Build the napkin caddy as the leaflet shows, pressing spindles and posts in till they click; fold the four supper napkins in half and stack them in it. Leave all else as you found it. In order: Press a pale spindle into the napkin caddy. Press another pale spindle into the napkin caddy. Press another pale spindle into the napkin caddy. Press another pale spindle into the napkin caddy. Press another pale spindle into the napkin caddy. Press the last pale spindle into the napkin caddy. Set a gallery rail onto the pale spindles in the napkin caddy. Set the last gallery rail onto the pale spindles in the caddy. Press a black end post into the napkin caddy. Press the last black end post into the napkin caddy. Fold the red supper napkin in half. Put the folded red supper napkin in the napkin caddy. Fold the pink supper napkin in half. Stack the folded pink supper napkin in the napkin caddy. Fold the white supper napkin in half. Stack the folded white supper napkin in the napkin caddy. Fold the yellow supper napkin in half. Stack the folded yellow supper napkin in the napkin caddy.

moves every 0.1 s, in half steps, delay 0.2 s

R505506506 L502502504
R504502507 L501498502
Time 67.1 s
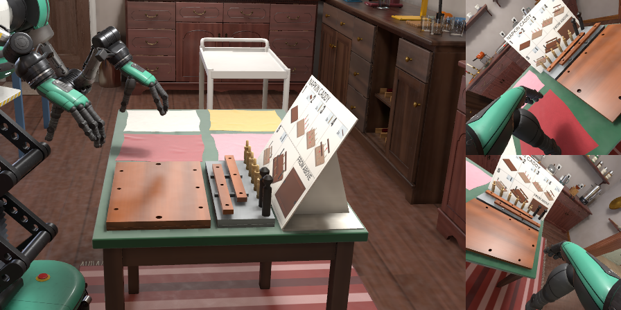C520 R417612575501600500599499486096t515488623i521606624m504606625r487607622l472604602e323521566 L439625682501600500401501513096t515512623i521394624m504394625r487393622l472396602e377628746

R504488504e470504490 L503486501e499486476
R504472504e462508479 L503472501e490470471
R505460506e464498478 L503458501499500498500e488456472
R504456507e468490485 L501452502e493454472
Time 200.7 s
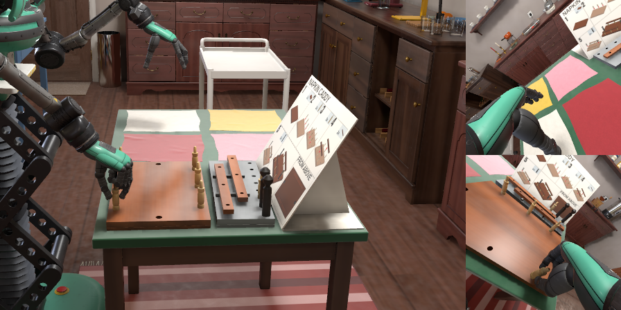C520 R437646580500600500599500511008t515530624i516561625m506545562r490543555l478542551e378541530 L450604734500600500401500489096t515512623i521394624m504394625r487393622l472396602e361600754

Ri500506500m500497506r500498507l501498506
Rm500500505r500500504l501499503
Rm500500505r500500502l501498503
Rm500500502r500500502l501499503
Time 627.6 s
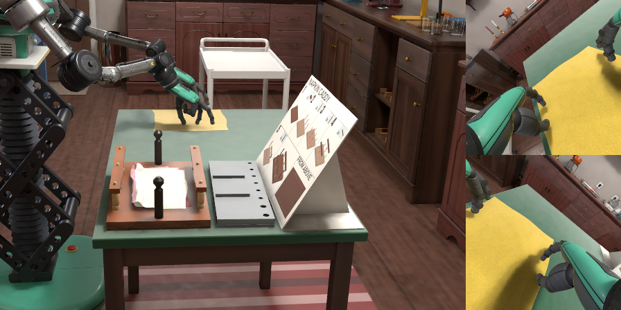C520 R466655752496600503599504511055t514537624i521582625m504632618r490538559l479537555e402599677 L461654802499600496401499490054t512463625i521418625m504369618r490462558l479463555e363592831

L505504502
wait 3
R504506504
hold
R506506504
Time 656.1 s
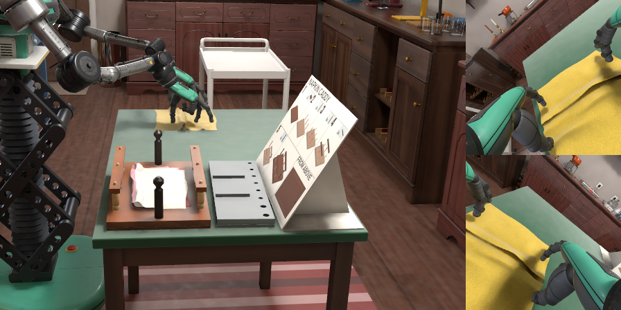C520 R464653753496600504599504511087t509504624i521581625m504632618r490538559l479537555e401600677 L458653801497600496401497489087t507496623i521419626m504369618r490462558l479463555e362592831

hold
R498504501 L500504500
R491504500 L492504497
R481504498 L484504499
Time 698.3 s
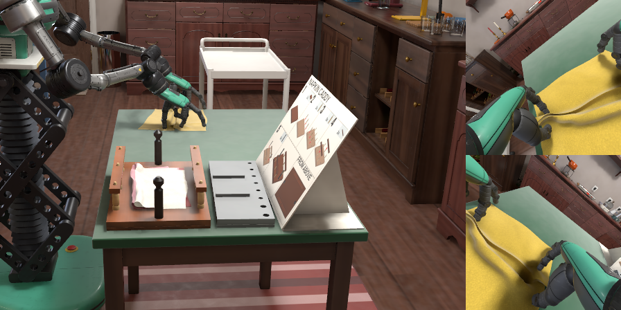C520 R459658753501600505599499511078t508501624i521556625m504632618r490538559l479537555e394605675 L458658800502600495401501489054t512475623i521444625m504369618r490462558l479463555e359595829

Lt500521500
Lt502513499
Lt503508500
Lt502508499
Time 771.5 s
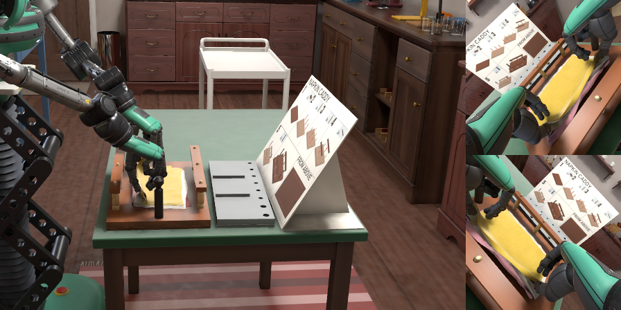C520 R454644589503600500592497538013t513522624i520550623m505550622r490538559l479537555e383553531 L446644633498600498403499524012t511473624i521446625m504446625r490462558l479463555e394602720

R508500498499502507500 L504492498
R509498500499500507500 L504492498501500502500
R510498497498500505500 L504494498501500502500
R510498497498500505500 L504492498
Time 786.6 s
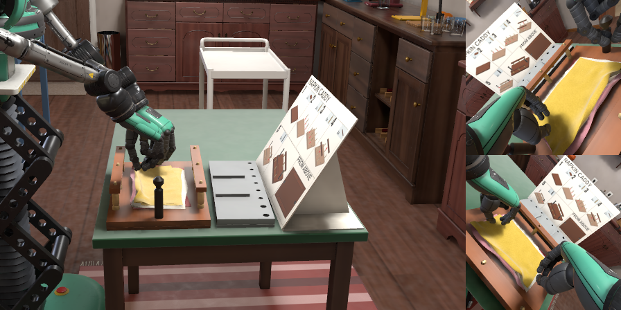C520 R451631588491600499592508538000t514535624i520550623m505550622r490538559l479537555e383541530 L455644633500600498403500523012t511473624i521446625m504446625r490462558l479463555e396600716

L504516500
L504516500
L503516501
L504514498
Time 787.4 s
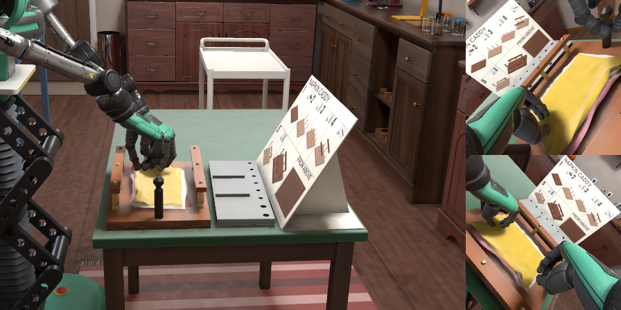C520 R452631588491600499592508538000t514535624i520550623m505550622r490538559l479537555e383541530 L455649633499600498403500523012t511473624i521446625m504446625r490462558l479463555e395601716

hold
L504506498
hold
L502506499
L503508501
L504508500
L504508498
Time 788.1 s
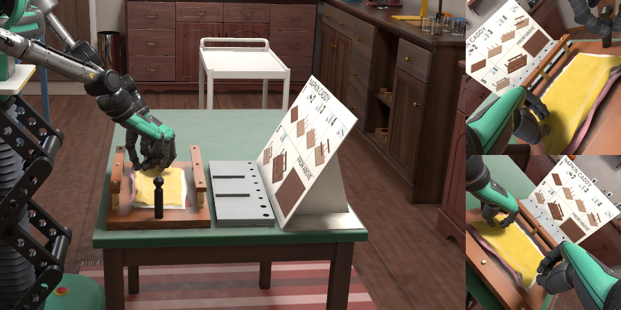C520 R452631588491600499592508538000t514535624i520550623m505550622r490538559l479537555e383541530 L455649633500600498403500523012t511473624i521446625m504446625r490462558l479463555e395601716

hold
L504508498
L504508500
hold
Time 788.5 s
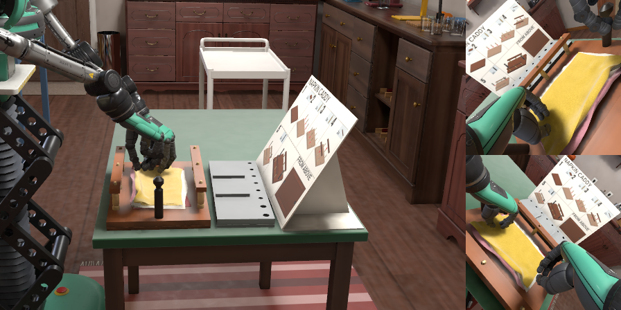C520 R452631588491600499592508538000t514535624i520550623m505550622r490538559l479537555e383541530 L455650633500600498403500523012t511473624i521446625m504446625r490462558l479463555e395601716

L502508499
L502508499
L504508498
L504508500
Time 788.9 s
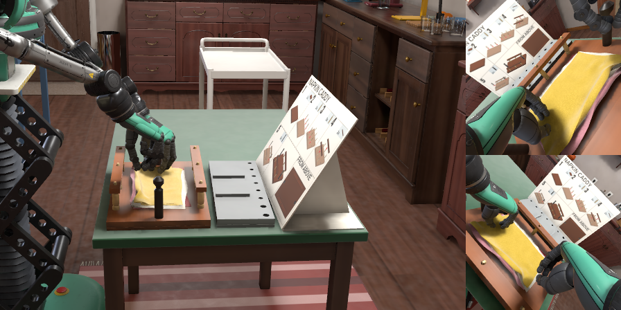C520 R452631588491600499592508538000t514535624i520550623m505550622r490538559l479537555e383541530 L455651633500600498403500523012t511473624i521446625m504446625r490462558l479463555e395601716

hold
L503508501
L504508498
L504502500
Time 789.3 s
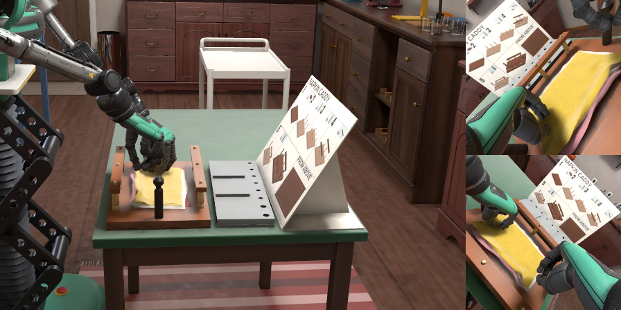C520 R451631588491600499592508538000t514535624i520550623m505550622r490538559l479537555e383541530 L455651633500600498403500523012t511473624i521446625m504446625r490462558l479463555e395601716

L503502501
hold
hold
L504504498
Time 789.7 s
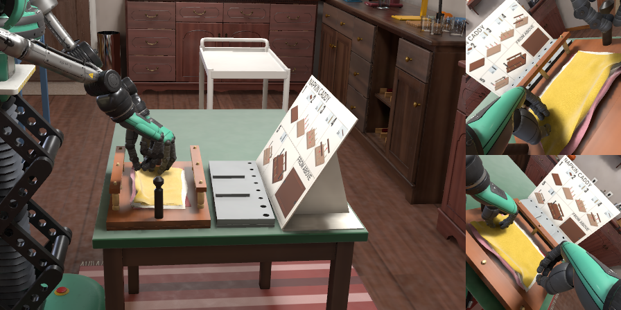C520 R452631588491600499592508538000t514535624i520550623m505550622r490538559l479537555e383541530 L455651633500600498403500523012t511473624i521446625m504446625r490462558l479463555e395601716

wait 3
L505506497
hold
L508506498
L508506498498500501500
L508504498
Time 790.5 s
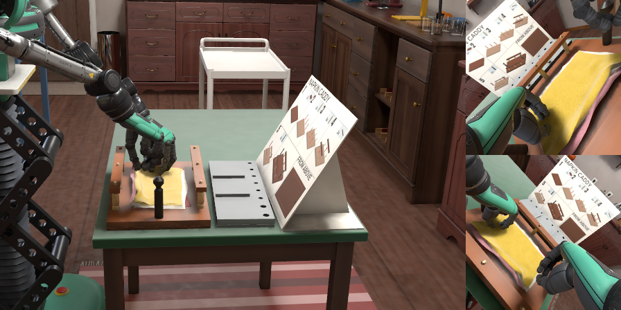C520 R451631588491600499592508538000t514535624i520550623m505550622r490538559l479537555e383541530 L455651633500600498403500523012t511473624i521446625m504446625r490462558l479463555e395601715

L509506500500500500500
L510506497
L510504497
L508504498
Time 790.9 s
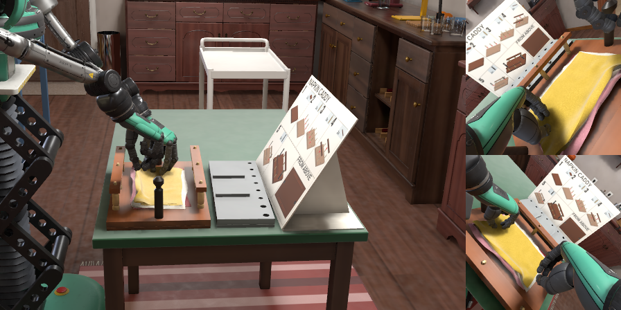C520 R451631588491600499592508538000t514535624i520550623m505550622r490538559l479537555e383541530 L457651632499600498403500523011t511473624i521446625m504447625r490462558l479463555e395601715

L508504498
hold
hold
L504506498
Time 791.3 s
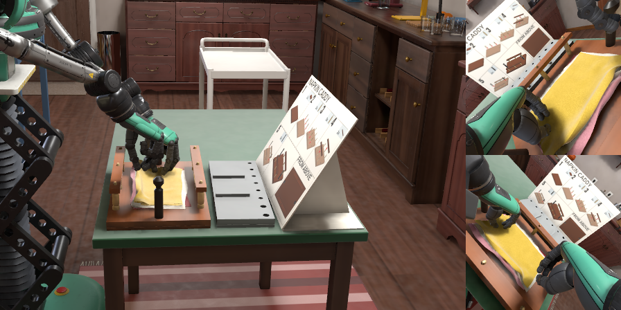C520 R451631588491600499592508538000t514535624i520550623m505550622r490538559l479537555e383541530 L457651632500600498403500523011t511473624i521446625m504447625r490462558l479463555e395601714

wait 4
L506504499
L508504498
L510506497
L508506498
L508504498
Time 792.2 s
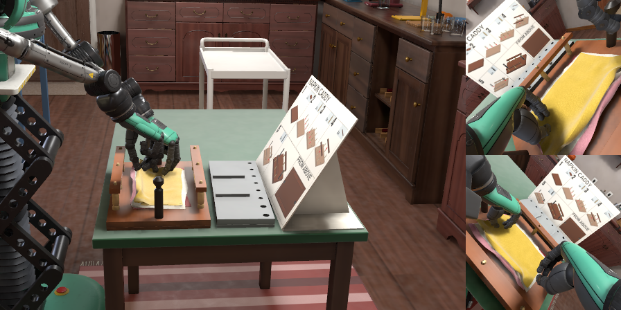C520 R451631588491600499592508538000t514535624i520550623m505550622r490538559l479537555e383541530 L458651632500600498403500523011t511473624i521446625m504447625r490462558l479463555e396600714

hold
L506506499
hold
hold
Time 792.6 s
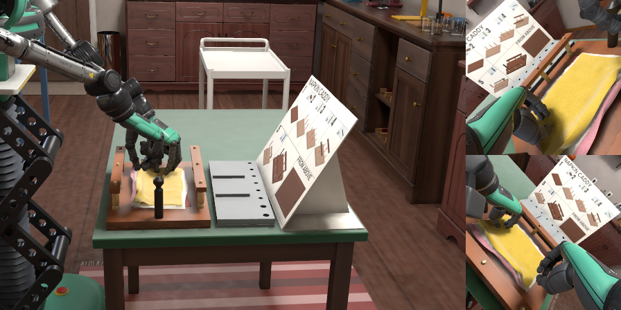C520 R451631588491600499592508538000t514535624i520550623m505550622r490538559l479537555e383541530 L459651632500600498403500523011t511473624i521446625m504447625r490462558l479463555e396600714

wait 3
L504502498
L504496498
L504490498502502499500
L504486500
L503486501501500502500
L503492501
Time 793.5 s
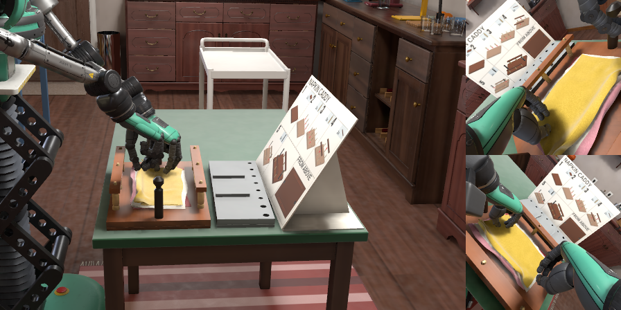C520 R452631588491600499592508538000t514535624i520550623m505550622r490538559l479537555e383541530 L459650632500600498403500524012t511473624i521446625m504446625r490462558l479463555e396600714

L502500499
hold
L504504500500500500500
L503500501
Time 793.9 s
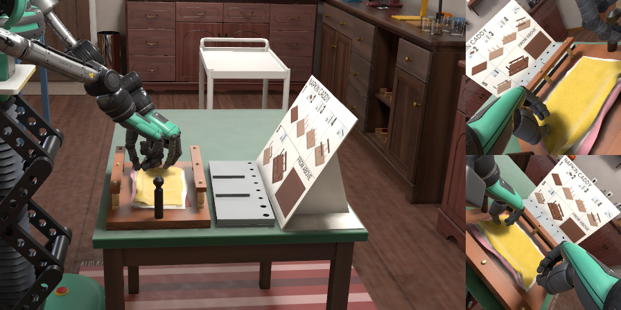C520 R452631588491600499592508538000t514535624i520550623m505550622r490538559l479537555e383541530 L459647632499600498403500524012t511473624i521446625m504446625r490462558l479463555e397600714

L500498500
L498494501499500503500
L496488502500500504500
L495484503500500504500
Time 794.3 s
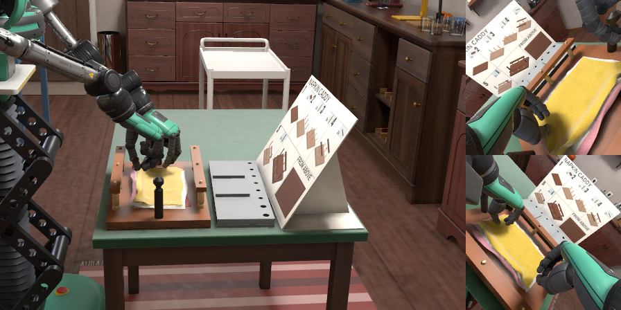C520 R452631588491600499592508538000t514535624i520550623m505550622r490538559l479537555e383541530 L458646632499600498403500523012t511473624i521446625m504446625r490462558l479463555e397600714

L495482503500500504500
L492484502498500505500
L488486504499500507500
L484492504
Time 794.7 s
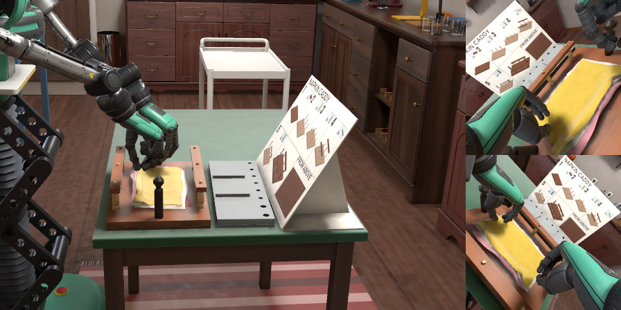C520 R452631588491600499592508538000t514535624i520550623m505550622r490538559l479537555e383541530 L456641633496600498403497523012t511473624i521446625m504446625r490462558l479463555e397600716

L481494503500498504500
L481498503
L486498503502498504500
L489500501
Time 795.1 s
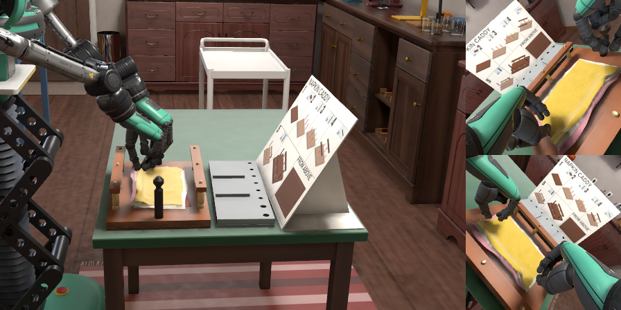C520 R452631588491600499592508538000t514535624i520550623m505550622r490538559l479537555e383541530 L452639634493600497403494522012t511473624i521446625m504446625r490462558l479463555e396600717

L496502500499500503500
L499504498
L502504499
hold
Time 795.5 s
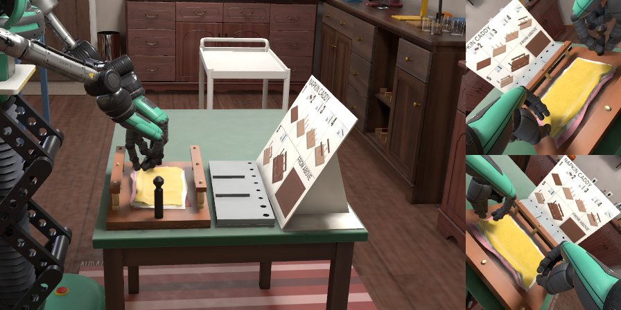C520 R451631588491600499592508538000t514535624i520550623m505550622r490538559l479537555e383541530 L449638635491600497403492522012t511473624i521446625m504446625r490462558l479463555e395601718

hold
R511498499 L502496499
R512490501 L502488499
R512482501499500498500 L504476498
R510476502 L503468496503500501500
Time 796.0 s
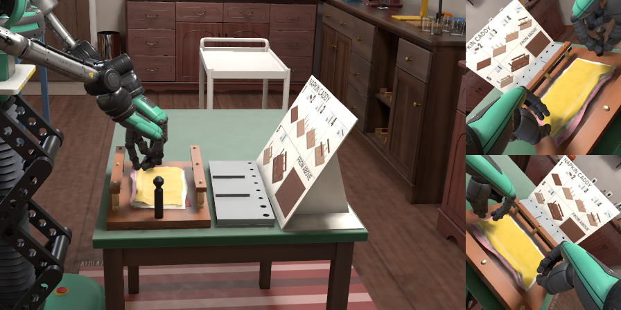C520 R451631587491600499592508538000t514535624i520550623m505550622r490538559l479537555e383541530 L449637634491600497403492522012t511473624i521446625m504446625r490462558l479463555e395601718

R509470500501500497500 L500460496
R506468499 L498456496e511494499
R504468498500500496500 L496456497502502499500
R502468499499500494500 L495458498501500497500
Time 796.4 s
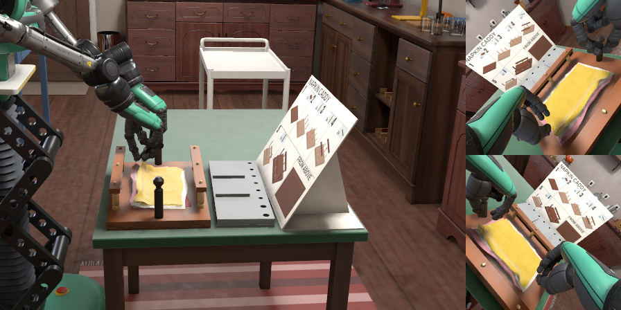C520 R451624587493600499592507538000t514535624i520550623m505550622r490538559l479537555e383535530 L448629634491600497403492522012t511473624i521446625m504446625r490462558l479463555e396600717

R502466499499500494500 L491456500500500496500
R501466497500498496500 L489458501
R501472497500498496500 L491462500503500496500
R501476497 L493468499
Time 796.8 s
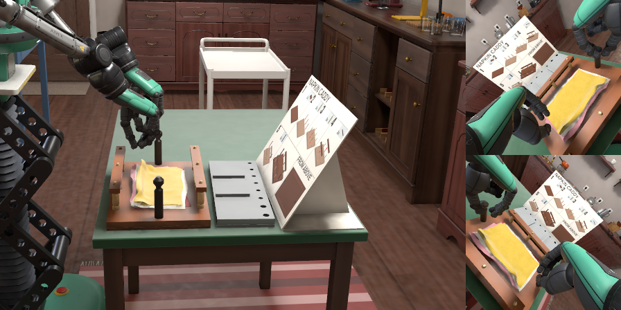C520 R449616587498600500592502538000t514535624i520550623m505550622r490538559l479537555e380521532 L446617634494600498403495522012t511473624i521446625m504446625r490462558l479463555e399598717

R504482498501500497500 L496478500501500497500
R506490499 L500488500
R507496501 L502498499
hold
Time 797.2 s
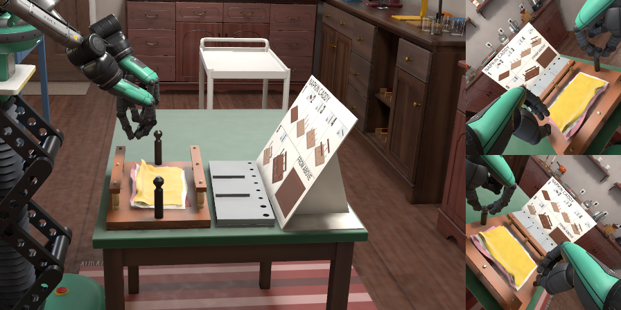C520 R448612586500600500592500538000t514535624i520550623m505550622r490538559l479537555e378516533 L444612634496600498402497521012t511473624i521446625m504446625r490462558l479463555e400597716

hold
hold
R509498495t501496500i501513502m499513503r500496530l503497524 L503500505t504499501i500489500m500489500r500504531l502503525
R509494487t501490500i501519502m499518503r497527562l497519550 L503496514t504504500i500484500m500488499r497470562l497480550
R509488478t501485501i500520502m500520503r497534554l492540549 L504490525t503510501i500481500m500485500r497465555l493458549
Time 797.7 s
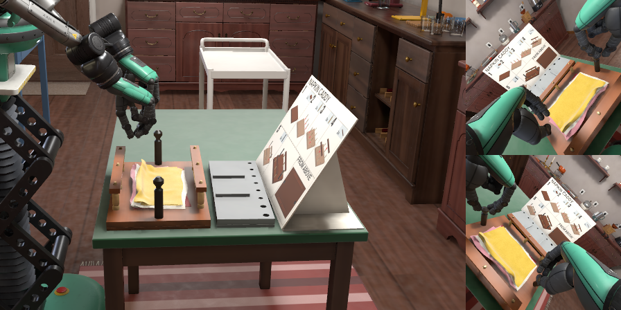C520 R448611586500600500592500538000t514535624i520550623m505550622r490537560l479537556e378515534 L444611634496600498402497521012t511473624i521446625m504446625r490463559l479463556e400597716

R507484470t500483500i500519501m500518501r498539527l492545527 L504486534t501515500i500481500m500485500r498458528l493452527
R506482463t500482500i500518500m500518500r500527505l495535506 L503484541502498499500t500517500i500482500m500483501r500471506l496465505e497496529
R504482460t500482500i500518500m500518500r500525502l500519500 L503484546t500518500i500482500m500481501r500481502l500481499e506486538
R503480458t500482500i500518500m500518500r500520501l501514497 L505482545501498502500t500518500i500483500m500479500r500481500l500486497e511480544
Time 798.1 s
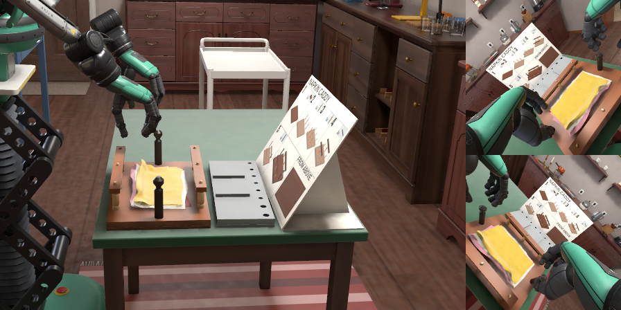C520 R448608581500600500592500538042t515518625i521576626m504575625r488570620l473575609e378504539 L444608640496600498402497521045t515484625i521422626m504426625r488427621l473422610e400597721

R505480457t501485500i500517500m500518500r500520500l501512496 L505482545501498502500t500516499i500483499m500479499r500483499l500488495e506486538
R507482456t500484498i500512499m500516499r500516500l500512495 L503482546t500513498i500487498m500484499r500483500l499488494e497494533
R505484457i500508498l499509496e485442555 L503486546e491496531
R504488455m500505500r500506500l499506497e474460538 L502490548503498501500m500496500r500494500
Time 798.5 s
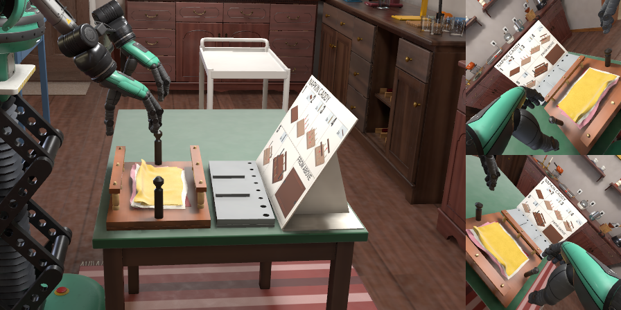C520 R448604572500600500592500538088t515496625i521600626m504599626r488598622l473597606e383490551 L444604650497600499402497520092t515506624i521398625m504400625r488402622l473404606e401593731

R503492453e469472523 L500492549
R505496453i500501500e466480513 L499496547500498500500
R505498453e464486505 L501498547
R505500453e462490499 L500500549501498502500
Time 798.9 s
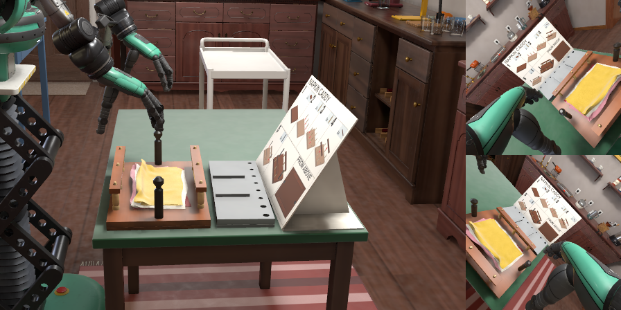C520 R448601563500600500592500538096t515488623i521605624m504607625r488607622l472604602e385486556 L444601661497600500402497518096t515512623i521394624m504394625r488393622l472398603e397593739

R506498454e461492498 L501498551
R506498454e460494496 L500500549
R505500453e458496492 L500500549500498500500
R505500453e460496491 L498498550
